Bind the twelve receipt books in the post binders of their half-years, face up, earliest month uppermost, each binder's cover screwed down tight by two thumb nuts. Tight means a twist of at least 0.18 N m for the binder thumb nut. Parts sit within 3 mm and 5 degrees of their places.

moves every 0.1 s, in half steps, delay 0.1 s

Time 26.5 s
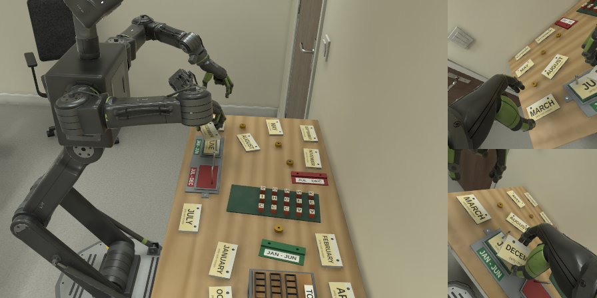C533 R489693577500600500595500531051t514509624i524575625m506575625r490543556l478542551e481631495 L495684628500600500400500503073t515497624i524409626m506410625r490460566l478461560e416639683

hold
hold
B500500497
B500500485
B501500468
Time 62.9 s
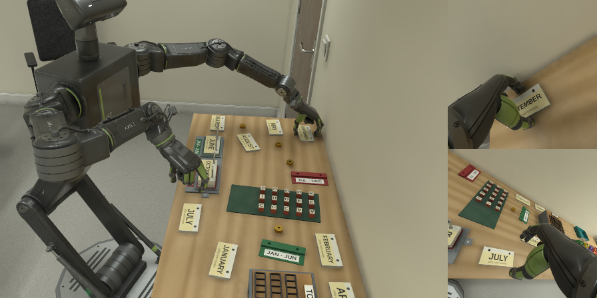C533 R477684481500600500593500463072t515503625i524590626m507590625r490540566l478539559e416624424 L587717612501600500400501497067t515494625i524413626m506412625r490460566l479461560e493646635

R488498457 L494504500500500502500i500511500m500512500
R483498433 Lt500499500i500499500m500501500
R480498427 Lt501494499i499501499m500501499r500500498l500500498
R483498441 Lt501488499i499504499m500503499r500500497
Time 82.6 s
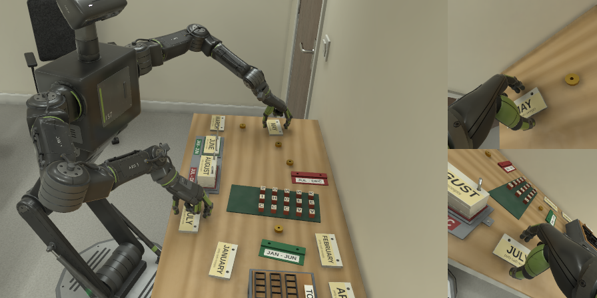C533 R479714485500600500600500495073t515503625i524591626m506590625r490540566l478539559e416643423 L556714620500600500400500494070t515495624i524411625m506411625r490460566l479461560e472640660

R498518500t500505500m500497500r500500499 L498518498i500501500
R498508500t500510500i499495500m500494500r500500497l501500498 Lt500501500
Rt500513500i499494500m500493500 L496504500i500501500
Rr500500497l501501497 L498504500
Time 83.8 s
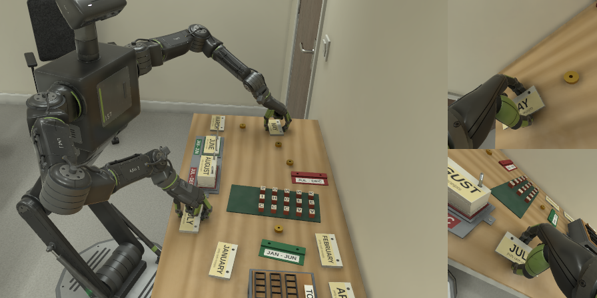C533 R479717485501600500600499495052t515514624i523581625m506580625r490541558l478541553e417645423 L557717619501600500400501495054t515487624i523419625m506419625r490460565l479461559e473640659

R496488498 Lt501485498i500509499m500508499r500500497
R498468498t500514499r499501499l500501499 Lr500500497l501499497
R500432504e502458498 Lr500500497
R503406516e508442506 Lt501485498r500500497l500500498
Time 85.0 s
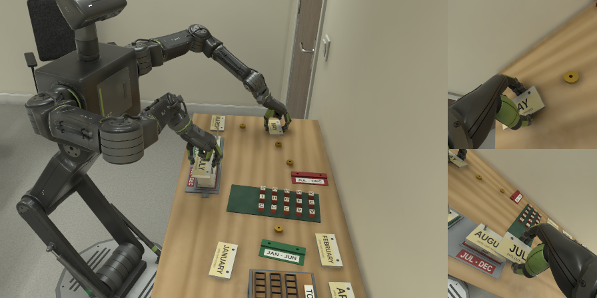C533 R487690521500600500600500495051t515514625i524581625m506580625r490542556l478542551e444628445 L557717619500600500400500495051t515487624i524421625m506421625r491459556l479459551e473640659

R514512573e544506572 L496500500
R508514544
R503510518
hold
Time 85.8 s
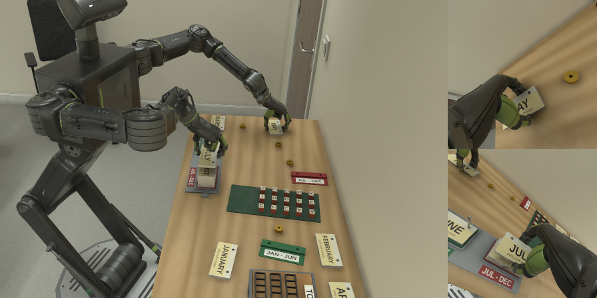C533 R490693535500600500600500495051t515514625i524581625m506580625r490543556l478542551e454630461 L557717619500600500400500495051t515487624i524421625m507421625r490458556l478458551e473640659

R494514500498498498500
R496516498
hold
R498502500
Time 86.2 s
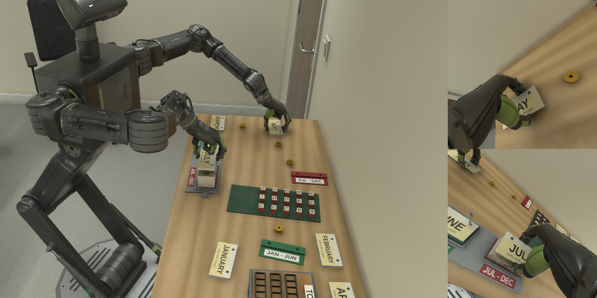C533 R490697535501600498600499496051t515514625i524581625m506580625r490543556l478542551e455632462 L557717619500600500400500495051t515487624i524421625m507421625r490458556l478458551e473640659

hold
hold
R498512498
R498524498
R498526498t502515498m500491498
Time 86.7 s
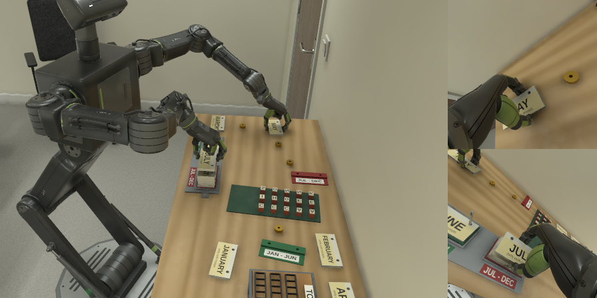C533 R490698535501600498600499496051t515514625i524581625m506580625r490543556l478542551e455633462 L557717619500600500400500495051t515487624i524421625m507421625r490458556l478458551e473640659

R498520500
R498512500
hold
hold
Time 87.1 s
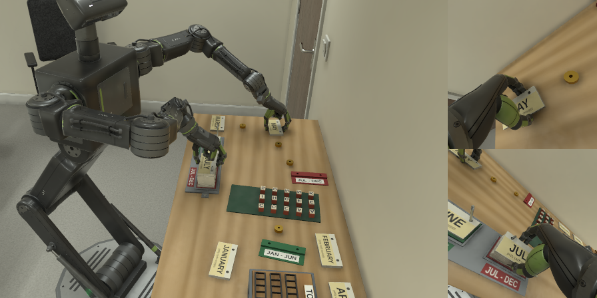C533 R490703535501600499600499496051t516514625i524581625m507580625r490543556l478542551e456636463 L557717619500600500400500495051t515487624i524421625m507421625r490458556l478458551e473640659

R498500498t501507500i500497500m500496500 L496484500
Rt500499500i500499500m500499500 L496464500
R496498498t500498500i500502500m500502500 L496432494500502500500
R496496498t500497500i500505500m500504500 L491410484500504500500
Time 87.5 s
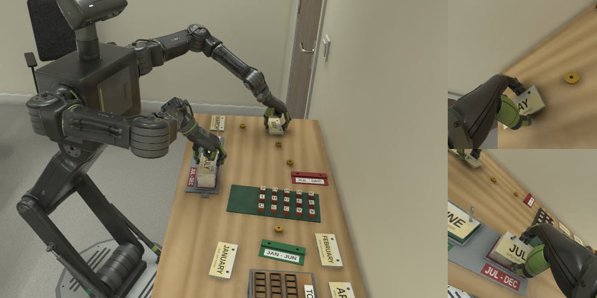C533 R490702535501600499600499496053t516513625i524581625m507580625r490543556l478542551e456636463 L556714620500600500400500495051t515487624i524421625m507420625r490458556l478458551e472639660

R496484496t500491500i500511500m500511500r500499502l500499501 L482402467500508500500
R496468490i500508500m500509500r500498506l501498505 L469410445500512500500
R488448469500502500500i500504500r500499504l500499503e483462473 L458434422500518500500e504482498
R481438441500506500500t499498500m500501500r500499503l501498505e467452448 L449460404500524500500
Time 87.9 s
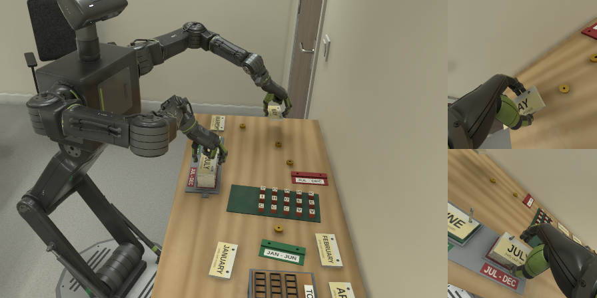C533 R490700534501600498600499496070t516505625i524590626m507589625r490541558l478541553e455634462 L553695613500600500400500501051t515487624i524421625m507420625r490458556l478458551e469637662

R474448413502510500500r500499505l501499504e450464424 L443478393500528500500
R467466395502512500500e436480411 L440492387500528500500
R464480384500514500500r500500504e423486408 L440496385500528500500
R464488380500514502500l500500501 L440500387500528502500
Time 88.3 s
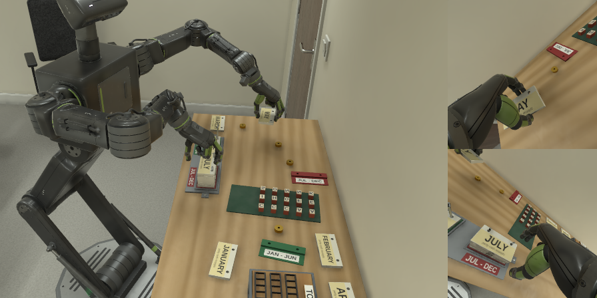C533 R485689518502600499599498490073t515503625i524590626m507590625r490540564l479539558e445626446 L542690591501600500402501520051t515487624i524421625m507420625r490458556l478458551e473634659

R464488382500514502500 L441498389500528502500
R462490382500514500500 L441498389500528500500
R462490380500514500500e378506430 L441498389500528500500
R464490380500514500500e373506442 L439498389498528500500
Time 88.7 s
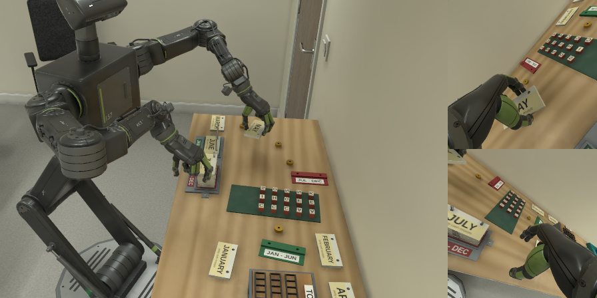C533 R477687492501600500598499479073t515503625i524590626m507590625r490540566l479539559e423627427 L530690567500600500408500539051t515487624i524421625m507420625r490458556l478458551e483631649

R464490380500514500500e368510454 L440496387498528500500
R464490382500514500500 L440498387500530500500e548480416
R464490386500512500500 L441498389500528500500
R469490395500512500500 L443496391500528500500
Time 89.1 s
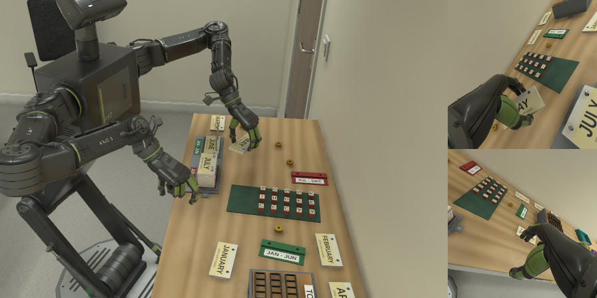C533 R470685467501600500595499469073t515503625i524590626m507590625r490540566l479539559e395629417 L517690542500600500419500558051t515487624i524421625m507420625r490458556l478458551e493628633

R476492423500510500500 L443498391500528500500e533494400
R486494453498506500500 L443498391498528500500e525490395
R493496480 L443498393498528500500
L445500395498528500500
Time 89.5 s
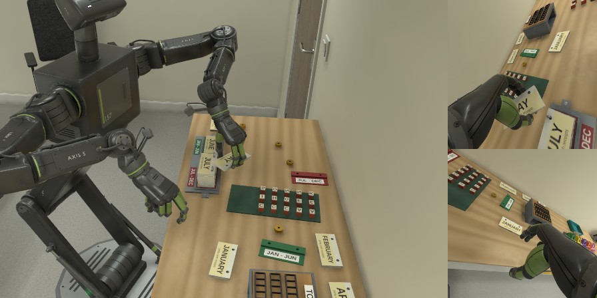C533 R464684449501600500593499463073t515503625i524590626m507590625r490540566l479539559e377633416 L505690518500600501432500574051t515487624i524421625m507420625r490458556l478458551e501625611

L447502402498526500500
L452502412498522500500e498502410
L465506438500516500500
L480508463500510498500
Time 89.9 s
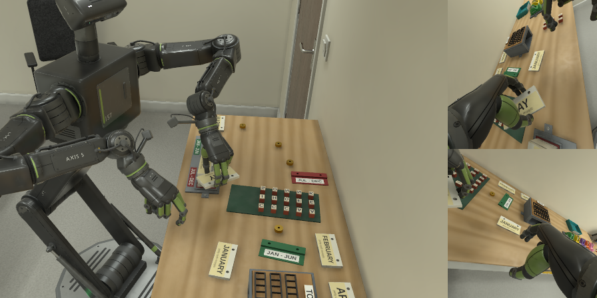C533 R464684448501600500593499463073t515503625i524590626m507590625r490540566l479539559e376633416 L493691496500600500448500585051t515487624i524421625m507420625r490458556l478458551e502626590

L491506486
R500496504 L498500498498502500500
hold
hold
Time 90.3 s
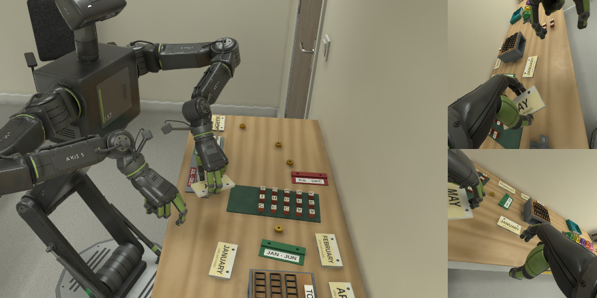C533 R464684449501600500593499463073t515503625i524590626m507590625r490540566l479539559e377633416 L491692491500600500452500588051t515487624i524421625m507420625r490458556l478458551e501627585

hold
hold
L498498506
R500498506 L500498508
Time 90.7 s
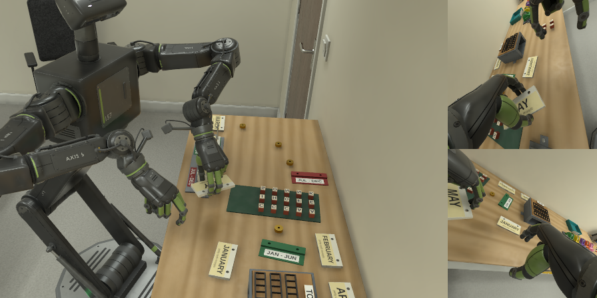C533 R464684448501600500593499463073t515503625i524590626m507590625r490540566l479539559e377633416 L491692491500600500452500588051t515487624i524421625m507420625r490458556l478458551e501627585

L500498506
hold
hold
hold
B500499505
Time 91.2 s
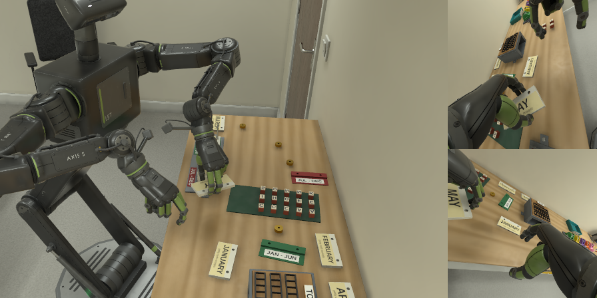C533 R464684449501600500593499463073t515503625i524590626m507590625r490540566l479539559e377633416 L491693492500600500452500588051t515487624i524421625m507420625r490458556l478458551e502627585

B500498514
B499496524
B499494533
B498492543
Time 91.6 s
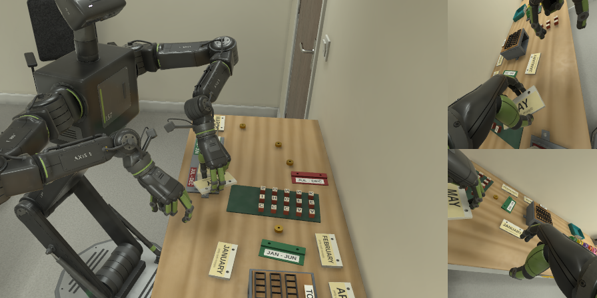C533 R469684452501600500595499468073t515503625i524590626m507590625r490540566l479539559e382633414 L493693495500600500448500585051t515487624i524421625m507420625r490458556l478458551e500627589

B498490551
B498489559
B499488565
B499487571
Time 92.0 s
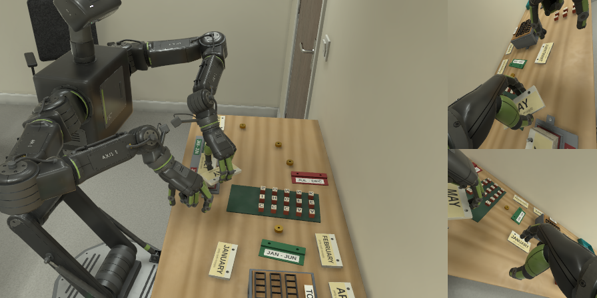C533 R481684461501600500599499483073t515503625i524590626m507590625r490540566l479539559e399633411 L498692508500600500435500576051t515487624i524421625m507420625r490458556l478458551e491627600

B498486575
B498486579
B498485581
B498485582
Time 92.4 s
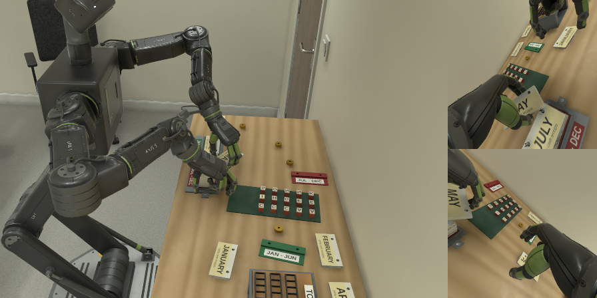C533 R496684477501600500600499506073t515503625i524590626m507590625r490540566l479539559e427633410 L502693527500600500419500559051t515487624i524421625m507420625r490458556l478458551e475627615

B498485582
R498498500 B498485580
B498486578
B498487574
